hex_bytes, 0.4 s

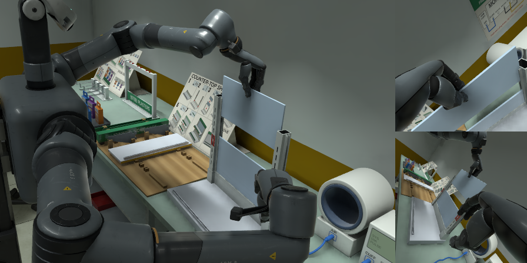R 168 475 701, 3 87 50, 5 -50 87, 50, tips 17 13 124, 27 80 125, 6 80 125, -16 80 121. L 175 343 1073, 7 100 1, -91 6 -40, 0, tips 17 -39 124, 24 -54 125, 6 -53 125, -13 -52 121. Base. Camera 764, 2 41 91, 100 -5 0

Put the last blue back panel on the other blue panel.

80080080080080080079D8008008008008008008008008008008008007F0840B16800800800FFF800800800800800800800800800800800800800800800
